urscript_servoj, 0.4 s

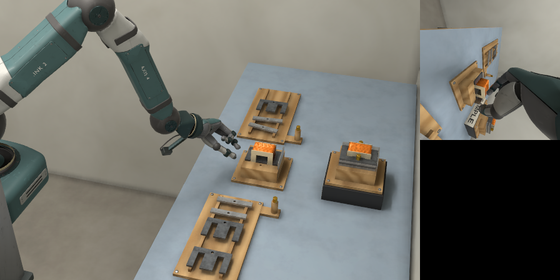R joints 45 47 113 -40 -64, 474 -454 118, 1 -78 -63, 100 1 0, 16, tips 15 25 124, 15 68 125, 6 43 74. Torso joints 739. Base. Camera -829 -784 1082, 79 24 -57, 29 -96 0
servoj([0.7932, 0.8271, 1.9791, -0.7068, -1.1193])
rq_move(213)
set_thumb([0.015, 0.025, 0.124])
set_index([0.015, 0.068, 0.125])
set_middle([0.006, 0.043, 0.074])
set_torso([0.739])
set_base([0.000, 0.000, 0.0000])

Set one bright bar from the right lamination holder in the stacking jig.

set_middle([0.006, 0.044, 0.074])
set_base([-0.071, 0.000, -0.0015])
